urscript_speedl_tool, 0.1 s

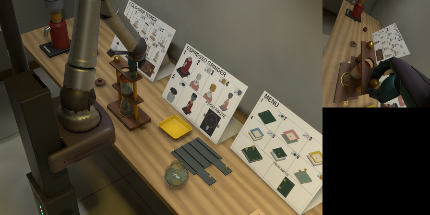R -119 1089 1486, 1 100 1, -12 -1 99, 31, tips 16 23 124, 24 69 125, 6 69 125, -10 40 66, -22 40 59. Base. Camera 1377, 0 65 76, 100 0 0

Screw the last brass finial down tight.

speedl(in_tool([0.008, -0.001, 0.005, -0.01, -0.03, -1.78]), a=5)
rq_move(175)
set_thumb([0.000, 0.000, 0.000])
set_index([0.000, 0.000, 0.000])
set_middle([0.000, 0.000, 0.000])
set_ring([0.000, 0.000, 0.000])
set_little([0.000, 0.000, 0.000])
set_base([0.000, 0.000, 0.00])
